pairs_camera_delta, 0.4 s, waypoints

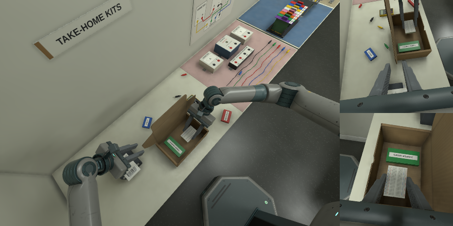R 107 110 827, -32 71 63, -70 -62 34, 54. L -140 161 666, 44 -2 90, 71 62 -33, 32. Base. Camera 867, -5 -42 -90

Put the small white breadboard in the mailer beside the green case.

R: position x=-2 y=+7 z=+48 rotation rx=+0.7 ry=-0.3 rz=+0.2 grip=-3 | L: position x=+0 y=+0 z=+1 | base forward=+0 left=-1 turn_left=+0.0
